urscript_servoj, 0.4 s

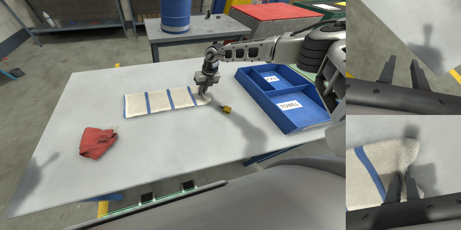R joints 91 42 -115 73 -79 65 -150, 525 -283 19, 0 5 -100, -4 -100 -5, 11. L joints 58 96 -59 120 79 -82 -37, 350 454 149, 18 17 -97, -86 -45 -24, 31. Torso joints 410. Base. Head -14 54. Camera 111 -18 453, 57 -14 -81, -24 -97 0
servoj([1.5800, 0.7339, -1.9995, 1.2782, -1.3842, 1.1415, -2.6108]) # right
rq_move(228) # right
servoj([1.0108, 1.6793, -1.0229, 2.0881, 1.3873, -1.4392, -0.6403]) # left
rq_move(184) # left
set_torso([0.410])
set_base([0.000, 0.000, 0.0000])
set_head([-0.2454, 0.9421])

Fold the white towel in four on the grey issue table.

servoj([1.5787, 0.7310, -2.0010, 1.2828, -1.3879, 1.1370, -2.6015]) # right
rq_move(246) # right
servoj([1.0112, 1.6776, -1.0221, 2.0871, 1.3872, -1.4410, -0.6403]) # left
set_base([0.000, 0.000, 0.0001])
